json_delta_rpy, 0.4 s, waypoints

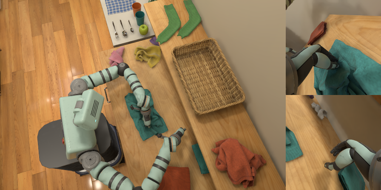R 650 -203 885, 8 5 -100, 88 47 9, 34, tips 13 16 105, 17 62 105, 4 62 105. L 487 -72 821, -1 0 -100, 0 100 0, 0, tips 12 -32 106, 17 -43 106, 4 -42 106. Base. Camera 414 -392 2130, 8 37 -93, 96 -28 -4

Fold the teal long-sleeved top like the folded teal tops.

{"right": {"position": {"x": 0.0, "y": 0.1, "z": 0.0}, "thumb": {"thumb_x": -0.1, "thumb_y": -0.7, "thumb_z": 0.1}, "index": {"index_x": 0.0, "index_y": -0.1, "index_z": 0.0}, "middle": {"middle_x": 0.7, "middle_y": 0.4, "middle_z": 0.1}}, "left": {"position": {"x": 4.2, "y": 2.7, "z": 21.7}, "rotation": {"roll": 0.1, "pitch": 0.1, "yaw": 1.8}, "thumb": {"thumb_x": 3.3, "thumb_y": -24.3, "thumb_z": -9.8}, "index": {"index_x": -1.0, "index_y": 15.5, "index_z": -7.2}, "middle": {"middle_x": -0.6, "middle_y": 8.1, "middle_z": -4.4}}}
